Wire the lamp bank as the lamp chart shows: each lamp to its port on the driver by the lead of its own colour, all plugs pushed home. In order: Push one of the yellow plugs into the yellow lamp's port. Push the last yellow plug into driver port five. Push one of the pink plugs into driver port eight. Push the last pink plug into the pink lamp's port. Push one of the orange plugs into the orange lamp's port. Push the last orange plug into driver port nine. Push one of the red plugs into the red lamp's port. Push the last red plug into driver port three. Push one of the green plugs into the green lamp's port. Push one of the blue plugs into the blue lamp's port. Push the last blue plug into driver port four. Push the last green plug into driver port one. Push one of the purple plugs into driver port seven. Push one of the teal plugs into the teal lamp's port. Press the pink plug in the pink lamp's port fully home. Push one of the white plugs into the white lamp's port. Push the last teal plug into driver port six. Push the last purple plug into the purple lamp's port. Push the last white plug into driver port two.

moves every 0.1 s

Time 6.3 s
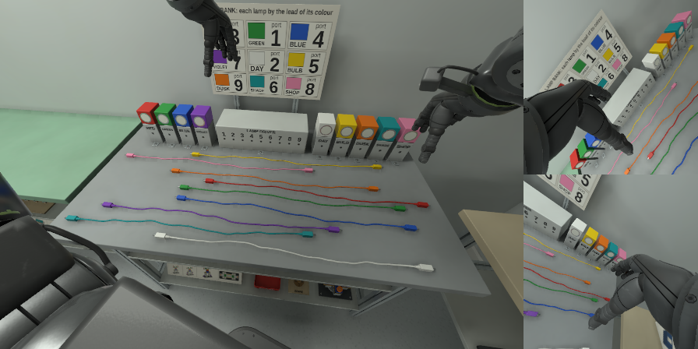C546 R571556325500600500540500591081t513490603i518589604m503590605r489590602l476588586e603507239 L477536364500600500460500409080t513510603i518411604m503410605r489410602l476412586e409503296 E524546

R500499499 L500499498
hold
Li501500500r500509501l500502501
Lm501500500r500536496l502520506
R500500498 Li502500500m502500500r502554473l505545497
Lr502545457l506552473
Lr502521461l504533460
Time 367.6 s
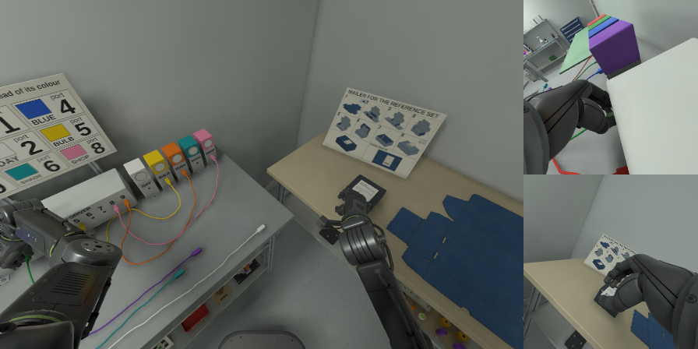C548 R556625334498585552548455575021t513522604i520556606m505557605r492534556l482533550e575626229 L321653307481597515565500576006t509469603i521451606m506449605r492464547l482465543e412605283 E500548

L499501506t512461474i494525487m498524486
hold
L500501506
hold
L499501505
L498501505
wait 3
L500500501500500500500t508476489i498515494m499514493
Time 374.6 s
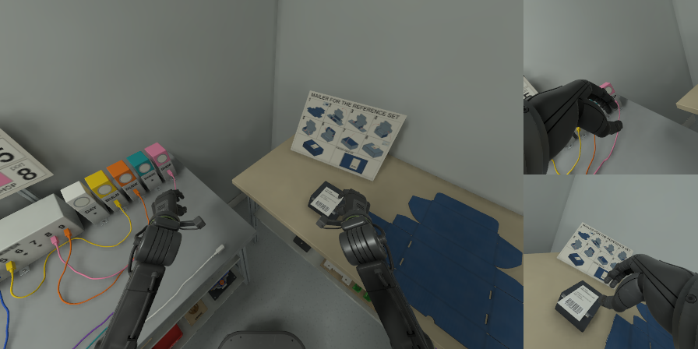C548 R556625334498585552548455576021t513522604i520556606m505557605r492534556l482533550e572625227 L439625333502586552548544424021t513477604i520443605m505444605r492466555l482467550e421626224 E500548

B529454477
B524462481
B518472486
B511484492
hold
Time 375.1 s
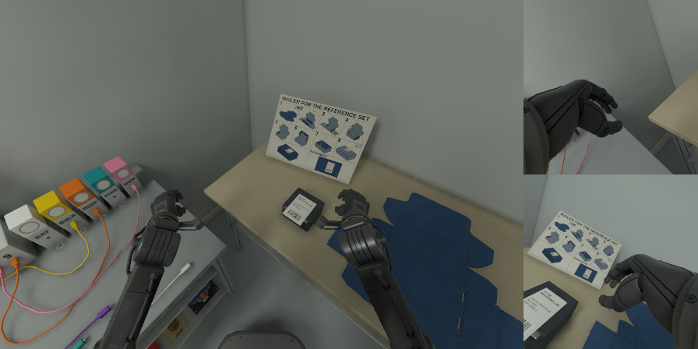C548 R555625333498585552548455576021t513522604i520556606m505557605r492534556l482533550e573625227 L438624333502586552548545424021t513477604i520443605m505444605r492466555l482467550e422626225 E500548

hold
hold
hold
hold
hold
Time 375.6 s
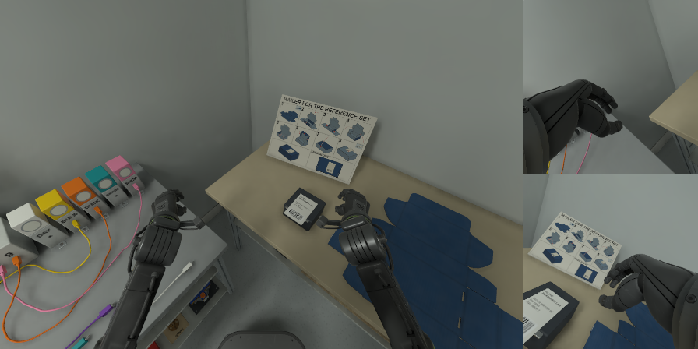C548 R556625334498585552548455575021t513522604i520556606m505557605r492534556l482533550e575626229 L439625334502586552548545424021t513477604i520443605m505444605r492466555l482467550e424626227 E500548

hold
hold
L488502490498499499500
L476506482496497497500
L461510472494495496500
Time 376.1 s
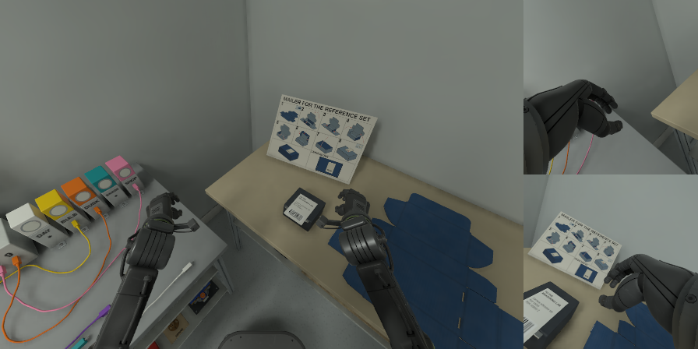C548 R556625334498585552548455576021t513522604i520556606m505557605r492534556l482533550e575626229 L435626330503587549550542424021t513477604i520443605m505444605r492466555l482467550e423626225 E500548

L450513465493493494500
L445514459492492494500
L444515456491492493500e472472454
L446514453491492494500e474468452
L448515450491492494500
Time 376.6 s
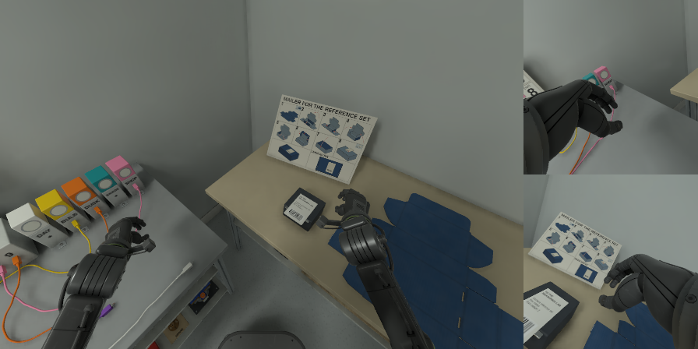C548 R556625334498585552548455575021t513522604i520556606m505557605r492534556l482533550e575626229 L413632313507592540561528426021t513477604i520443605m505444605r492466555l482467550e412616207 E500548

L452514446491492494500
L456515443491492494500
L461514440491492494500
L464514438491492494500e510461452
L467514436491493494500e524468455
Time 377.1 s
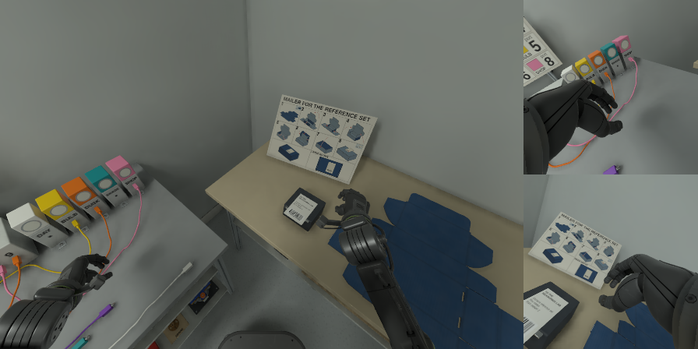C548 R556625334498585552548455575021t513522604i520556606m505557605r492534556l482533550e575626229 L396639289512595529570512430021t513477604i520443605m505444605r492466555l482467550e410600187 E500548

L469515435492493495500e536476460
L472518437492493495500e542486468
L475521443493494496500e537490477
L483524459495495497500
L490524476497497498500
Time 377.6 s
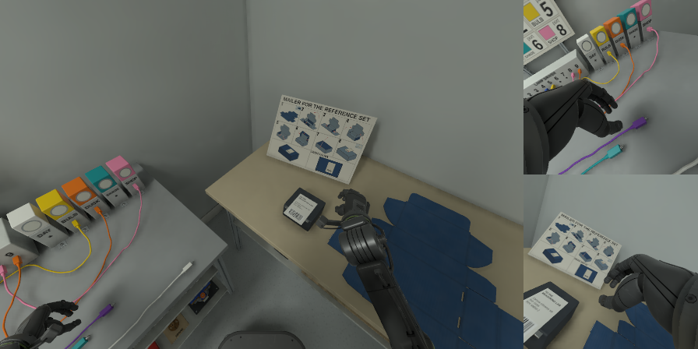C548 R556625334498585552548455575021t513522604i520556606m505557605r492534556l482533550e575626229 L385647267516596521576501435021t513477604i520443605m505444605r492466555l482467550e423593174 E500548

L496520489
L498514496
hold
hold
hold
L501500500
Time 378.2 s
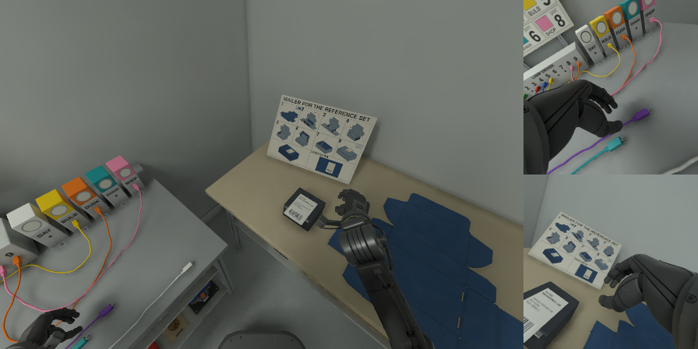C548 R556625334498585552548455575021t513522604i520556606m505557605r492534556l482533550e575626229 L385652265517596520577500436021t513477604i520443605m505444605r492466555l482467550e425594174 E500548

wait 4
L500500501
hold
hold
hold
L506506507
L512513514499500501500
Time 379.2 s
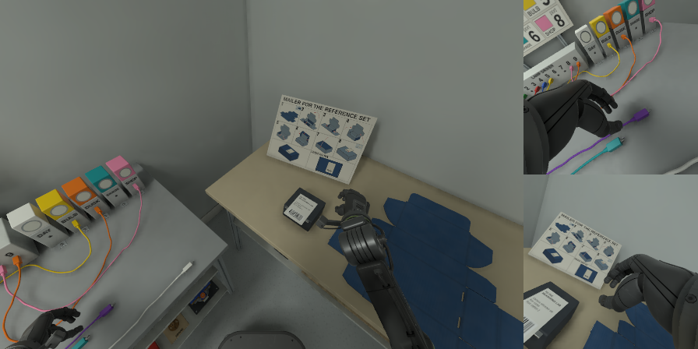C548 R556625334498585552548455575021t513522604i520556606m505557605r492534556l482533550e575626229 L385652266517596520577500436021t513477604i520443605m505444605r492466555l482467550e425595175 E500548

L518521520499499501500
L519525522
L515525517
L509521510
L504513504
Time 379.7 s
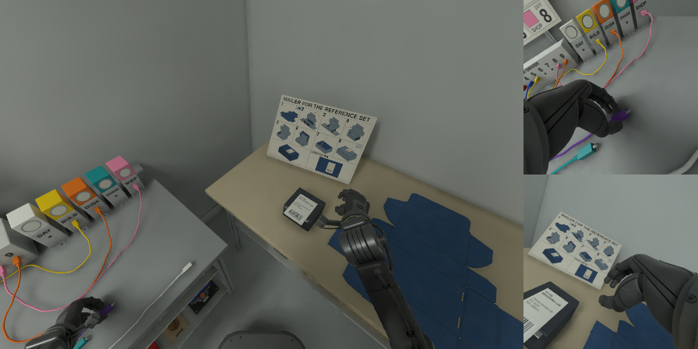C548 R556625334498585552548455575021t513522604i520556606m505557605r492534556l482533550e575626229 L391661273516597520577500437021t513477604i520443605m505444605r492466555l482467550e431605181 E500548

hold
hold
L500501499
Lt500496500i500505500m500504500
hold
Lt500496500i500506500
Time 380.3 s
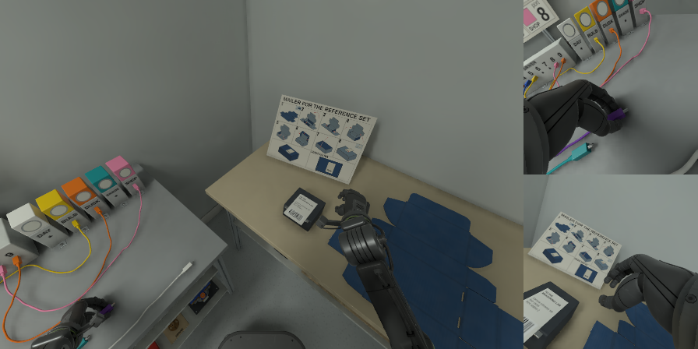C548 R556625334498585552548455575021t513522604i520556606m505557605r492534556l482533550e575626229 L391663273516597520577500437015t513475604i520447606m505447605r492466555l482467550e431606182 E500548

Lt500496500i500506500m500504501
Lt500496500i500506500m500504501
Lt500501500i500503500
Lt500496499i499504499m500501500
Lt502486495i498507497m500505497r500500498l501500499
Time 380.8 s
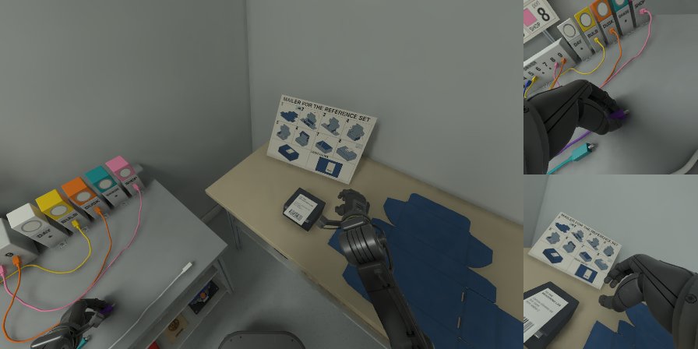C548 R556625334498585552548455575021t513522604i520556606m505557605r492534556l482533550e575626229 L391663273516597520577500437011t512474605i520452606m505450605r492466555l482467550e431606182 E500548

Lt503476490i497511495m499509495l501500498
Lt503474489i497512495m499510495r500500497
Li498513495l500500498
Lt503477490r500500498l500500498
Lr500500498
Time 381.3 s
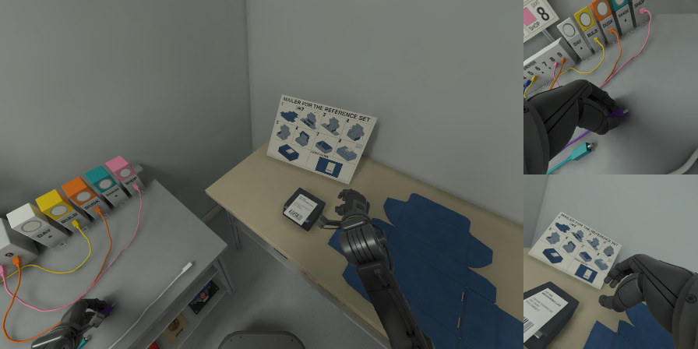C548 R556625334498585552548455575021t513522604i520556606m505557605r492534556l482533550e575626229 L391663273516597520577500437007t512471604i521452606m505451604r492466552l482467547e431606182 E500548

Lr500500498l500500498
hold
Lr500500498l500499498
L500498500
L500489500
L499477500500499500500t503480492i497511495m500509496r500499498l500499498
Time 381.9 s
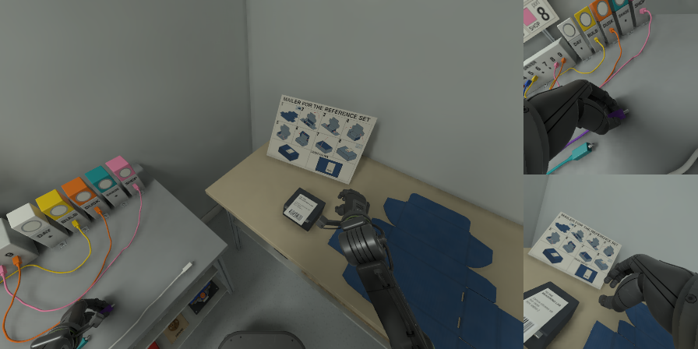C548 R556625334498585552548455575021t513522604i520556606m505557605r492534556l482533550e575626229 L391662273516597520577500437007t512471604i521452606m505450605r492466549l482466544e431606182 E500548

L493465500501497501500t503484494i497509496m500507497
L486461501501494502500
L472468502502489503500r499499499
L460478503503484505500t503481493i497511496m499508496
L450488504503480506500t502483494i498510496m499507497
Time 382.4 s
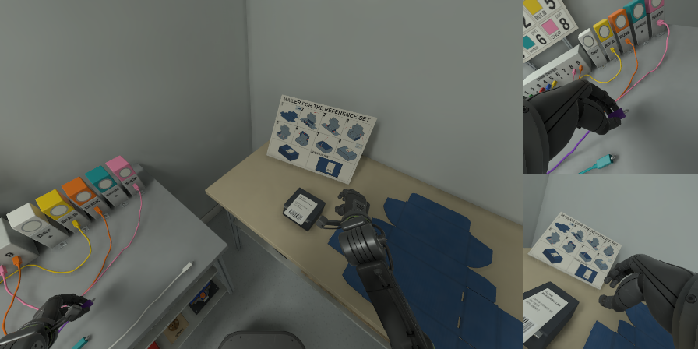C548 R556625334498585552548455575021t513522604i520556606m505557605r492534556l482533550e575626229 L383649274511597523584504445008t513471604i520452605m505450605r492465547l482465543e429606182 E500548

L447494504503478507500t503481493i498511496m499508497r500499500e493521524
L446498503503477507500t503479491i498513495m500509496e491521527
L447499502503476507500t503476490i497514494m500510495e492521529
L448499501502476506500
L450499499502476506500t503477490
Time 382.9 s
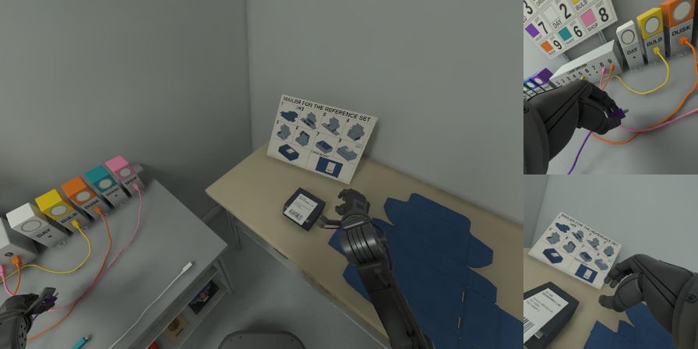C548 R556625334498585552548455575021t513522604i520556606m505557605r492534556l482533550e575626229 L361648275495596528596513475007t513471604i519451606m505451605r492464547l482465543e426614193 E500548

L452499498501476505500
L454500496501475505500
L457500496500475503500
L459500496500475502500
L462499496500476501500
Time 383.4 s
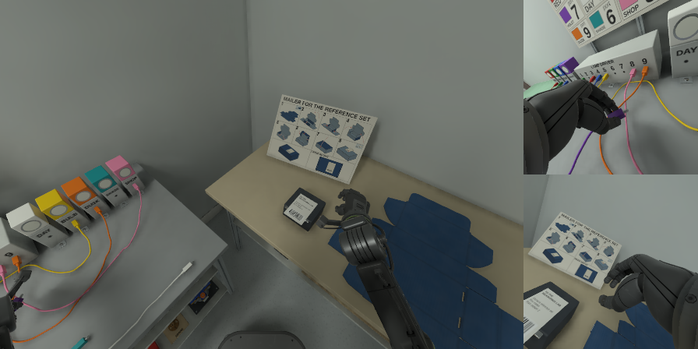C548 R556625334498585552548455575021t513522604i520556606m505557605r492534556l482533550e575626229 L342647274481595525598517509007t513471604i519451606m505451604r492464547l482465543e423621209 E500548

L465499497500476500500e483506538
L469499498500476499500
L471499499501476498500
L474499501502476497500e486502547
L477500503502476496500e489502553
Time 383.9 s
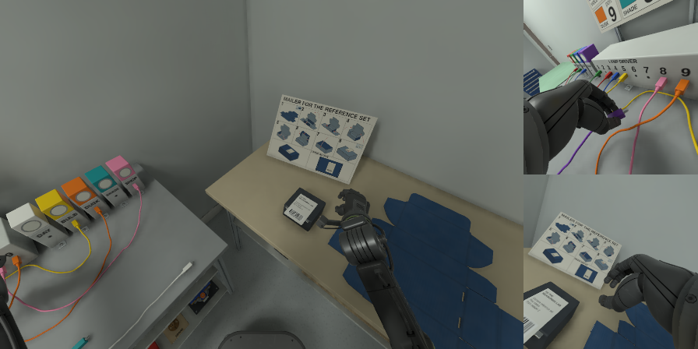C548 R556625334498585552548455575021t513522604i520556606m505557605r492534556l482533550e575626229 L328647273476595519590515541007t513471604i519451606m505451604r492464547l482465543e416623225 E500548

L481501506503476495500e492500558
L483501508503477494500e492496559
L486501511504478494500e491491558
L488501511505479494500e492488558
L491501510504482495500e494487550
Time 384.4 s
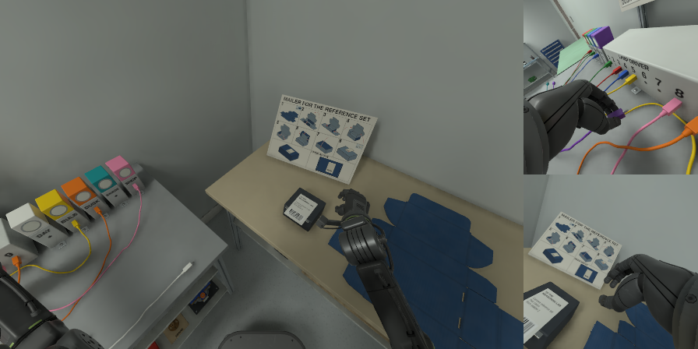C548 R556625334498585552548455575021t513522604i520556606m505557605r492534556l482533550e575626229 L321648276478596517573505568007t513471604i519451606m505451604r492464547l482465543e413622248 E500548

L494501508503487495500t502477490e495488539
L497500505502492497500e496491524
Lt501480492i499512495m499508496
Lt501484494i500510496m500507497
hold
